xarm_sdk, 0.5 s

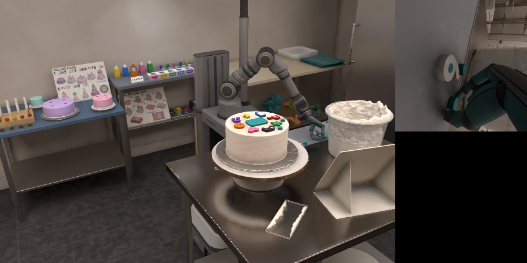R 437 303 15, 50 -44 -74, 66 75 0, 13, tips 13 21 105, 13 57 106, 5 37 62. Base. Camera 1787 -978 895, -83 37 -42, 43 90 -4
arm.set_servo_cartesian([436.6, 302.6, 15.5, -180.0, 42.0, 138.4])
arm.set_gripper_position(136)
arm.move_thumb(12.6, 21.5, 104.6)
arm.move_index(13.2, 57.3, 105.7)
arm.move_middle(5.5, 36.6, 62.4)
base.move(0.0, 0.0, 0.0)

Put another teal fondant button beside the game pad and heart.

arm.set_servo_cartesian([436.5, 302.7, 15.3, -180.0, 42.0, 138.5])
arm.set_gripper_position(0)
arm.move_thumb(12.6, 27.5, 104.6)
arm.move_index(13.3, 48.7, 105.8)
arm.move_middle(5.5, 36.7, 62.5)
